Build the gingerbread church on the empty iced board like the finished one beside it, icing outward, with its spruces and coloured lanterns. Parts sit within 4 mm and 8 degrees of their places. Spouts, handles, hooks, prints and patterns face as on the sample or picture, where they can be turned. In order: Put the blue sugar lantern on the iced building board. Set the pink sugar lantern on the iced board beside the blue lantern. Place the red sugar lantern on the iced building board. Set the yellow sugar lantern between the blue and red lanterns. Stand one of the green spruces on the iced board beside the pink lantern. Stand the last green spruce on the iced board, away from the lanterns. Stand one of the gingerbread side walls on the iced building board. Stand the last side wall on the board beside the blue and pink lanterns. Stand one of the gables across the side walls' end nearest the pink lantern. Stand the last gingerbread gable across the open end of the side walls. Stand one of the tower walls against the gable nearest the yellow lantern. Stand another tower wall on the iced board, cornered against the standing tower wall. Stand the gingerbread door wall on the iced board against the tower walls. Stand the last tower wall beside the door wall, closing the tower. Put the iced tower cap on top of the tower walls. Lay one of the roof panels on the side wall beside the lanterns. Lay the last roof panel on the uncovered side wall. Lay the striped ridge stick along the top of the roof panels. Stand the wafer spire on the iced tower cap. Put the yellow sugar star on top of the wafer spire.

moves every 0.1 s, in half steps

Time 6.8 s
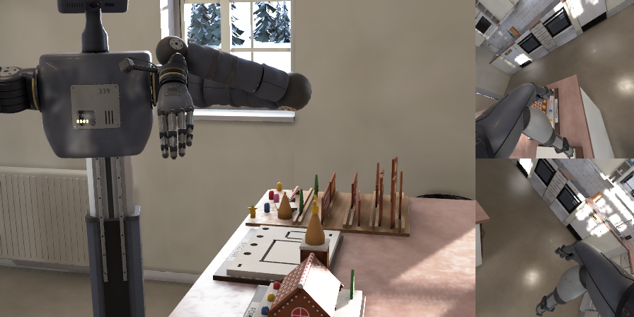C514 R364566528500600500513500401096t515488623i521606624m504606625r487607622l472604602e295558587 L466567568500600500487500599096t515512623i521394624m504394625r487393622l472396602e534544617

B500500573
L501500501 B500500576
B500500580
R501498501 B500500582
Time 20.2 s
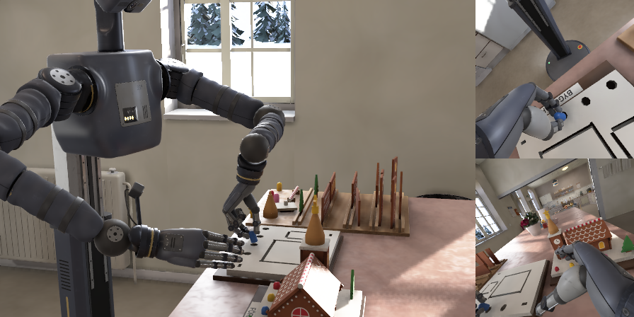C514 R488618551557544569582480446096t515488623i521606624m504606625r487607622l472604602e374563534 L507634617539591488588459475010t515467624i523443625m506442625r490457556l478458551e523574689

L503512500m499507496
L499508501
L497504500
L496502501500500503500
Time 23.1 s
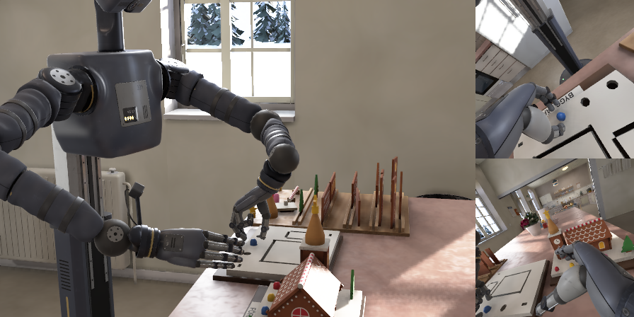C514 R488618551557544569582480446096t515488623i521606624m504606625r487607622l472604602e374563534 L509634616510599496596489473036t515477624i523423625m507429625r490459564l478460558e520577685

L501468513499498501500i500503501
L504474534500496503500e518488541
L511478560499494501500i500504500l501500501
L515482586499492501500
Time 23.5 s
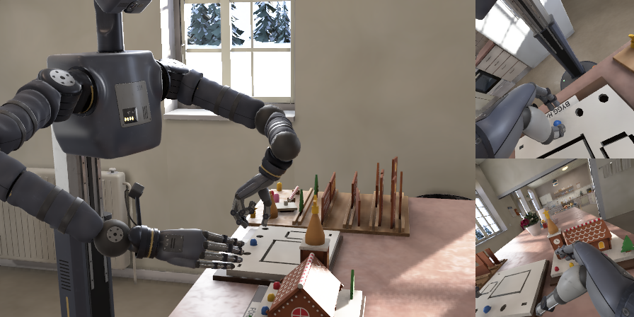C514 R488618551557544569582480446096t515488623i521606624m504606625r487607622l472604602e374563534 L510629626509599495597490476034t514478624i523428625m507428625r490460566l478461559e524574694

L517482606499492501500
L519482614499492501500
L519480614499490501500e501480620
L520478612499490501500e494472619
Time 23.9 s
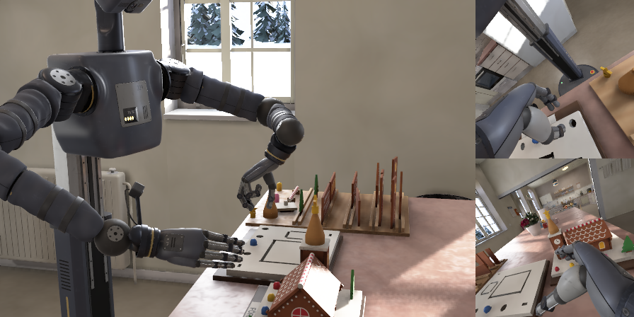C514 R488618551557544569582480446096t515488623i521606624m504606625r487607622l472604602e374563534 L515624651509599494598490483034t515478624i523429625m507428625r490460566l479460560e526572719

L520476612500490503500e484470614
L521476613501488504500e476468611
L522478612501488504500
L524486613501488504500
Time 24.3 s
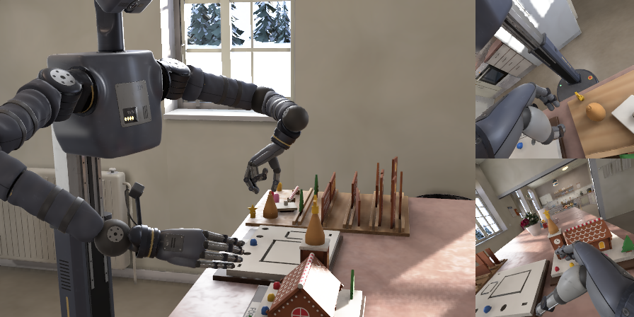C514 R488618551557544569582480446096t515488623i521606624m504606625r487607622l472604602e374563534 L519619675507600494599492492034t515478624i523429625m507428625r490460566l479460560e520565744

L525494612504488504500
L525504612505488506500
L527512610505488506500
L527520610504488504500
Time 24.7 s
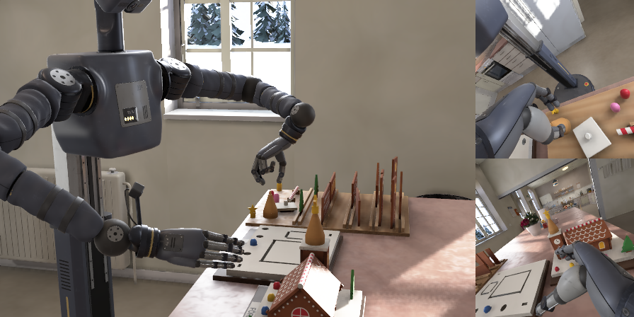C514 R488618551557544569582480446096t515488623i521606624m504606625r487607622l472604602e374563534 L525621700504600497600496501034t515478624i523429625m507428625r490460566l479460560e511558762

L525528609504490504500
L523534600504490504500
L519538587504492504500
L514536560503494503500
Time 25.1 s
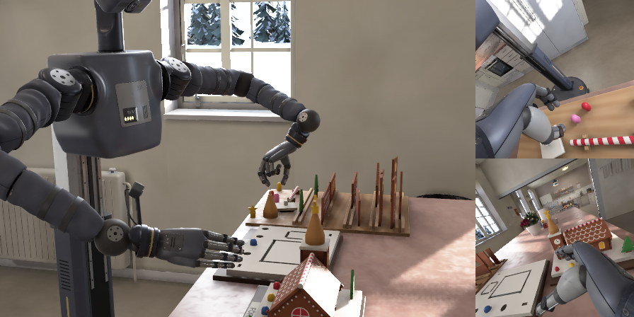C514 R488618551557544569582480446096t515488623i521606624m504606625r487607622l472604602e374563534 L529627719501600499600499508034t515478624i523429625m507428625r490460566l479460560e503553770

L510534532
L502524511
L500510503
hold
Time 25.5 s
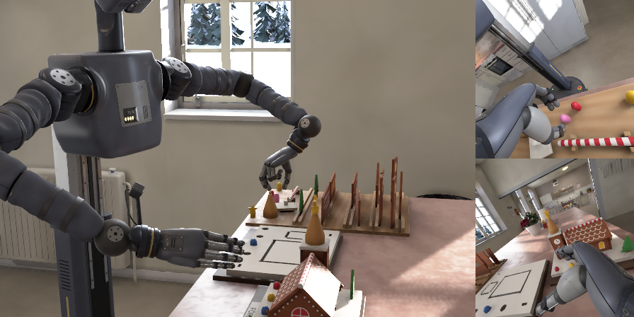C514 R488618551557544569582480446096t515488623i521606624m504606625r487607622l472604602e374563534 L530632724500600500600500509034t515478624i523429625m507428625r490460566l479460560e503554771

hold
L499512499501500501500t500499500m500501500
L499526499t500496500i501503500m500504500
L499532499
